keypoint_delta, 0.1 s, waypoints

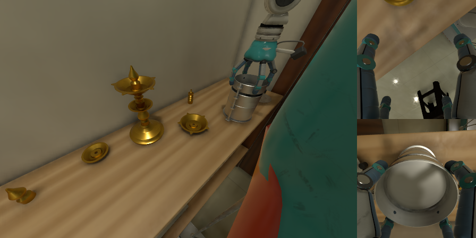R 248 179 401, 2 100 0, -99 1 10, 103, tips 0 -60 124, 59 0 123, 0 56 124, -56 0 124. L -386 155 -251, 1 100 0, 67 0 74, 126, tips 0 73 123, 73 0 123, 0 -73 123, -73 0 123. Base. Head -48 41. Camera 323, 0 66 75, 100 0 0

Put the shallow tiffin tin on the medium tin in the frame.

R501510499485501502513500499t500510501i480498501m502483500r518498500 L501500500498501500498500500 B500500500
